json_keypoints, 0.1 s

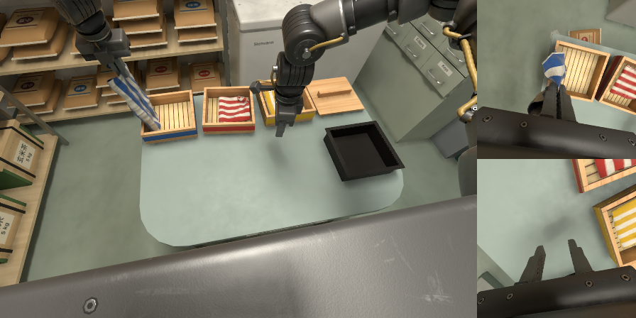R 500 -210 151, 0 -1 -100, 96 -26 0, 40. L 701 223 252, 15 0 -99, 0 -100 0, 3. Camera 115 -12 686, 48 -9 -87, -18 -98 0
{"right": {"points": [499.5, -209.1, 271.4, 470.5, -202.0, 151.3, 528.5, -217.8, 151.4]}, "left": {"points": [682.8, 223.5, 371.0, 700.6, 211.6, 252.3, 700.6, 235.0, 252.3]}}

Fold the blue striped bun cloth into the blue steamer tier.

{"right": {"points": [499.4, -209.0, 271.5, 470.5, -201.8, 151.4, 528.4, -217.6, 151.5]}, "left": {"points": [682.3, 214.1, 365.6, 700.4, 203.7, 247.0, 700.4, 223.7, 246.9]}}
